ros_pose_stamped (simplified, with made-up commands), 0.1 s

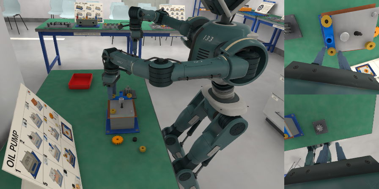R 392 -277 260, 0 0 -100, 0 -100 0, 26. L 532 -11 122, 1 0 -100, 38 93 0, 40. Base. Camera 526 830 638, -15 -84 -52, -99 14 4
right_pose: {position: {x: 0.3920, y: -0.2768, z: 0.2602}, orientation: {x: 1.000, y: 0.000, z: -0.002, w: 0.001}}
right_gripper: {position: 0.0256}
left_pose: {position: {x: 0.5322, y: -0.0108, z: 0.1221}, orientation: {x: 0.192, y: 0.981, z: 0.002, w: 0.003}}
left_gripper: {position: 0.0403}
base: {forward: 0.0000, left: 0.0000, turn_left: 0.000}

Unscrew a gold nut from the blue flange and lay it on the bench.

right_pose: {position: {x: 0.3919, y: -0.2768, z: 0.2596}, orientation: {x: 1.000, y: 0.000, z: -0.002, w: 0.000}}
left_pose: {position: {x: 0.5314, y: -0.0101, z: 0.1167}, orientation: {x: 0.191, y: 0.982, z: 0.002, w: 0.005}}
base: {forward: -0.0002, left: -0.0001, turn_left: 0.000}
